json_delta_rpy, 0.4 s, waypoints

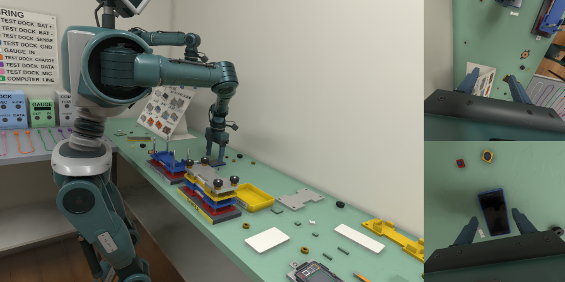R 468 71 858, 1 1 -100, 26 -96 -1, 75. L 401 310 1128, 0 0 -100, -96 -27 0, 65. Base. Camera -4 -953 1269, 39 88 -29, 92 -37 11

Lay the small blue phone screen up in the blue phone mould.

{"right": {"position": {"x": 1.7, "y": 0.1, "z": -22.9}, "rotation": {"roll": -0.4, "pitch": 0.3, "yaw": 0.0}}, "left": {"position": {"x": 0.0, "y": -0.1, "z": -0.1}, "rotation": {"roll": 0.0, "pitch": 0.0, "yaw": -0.1}}}
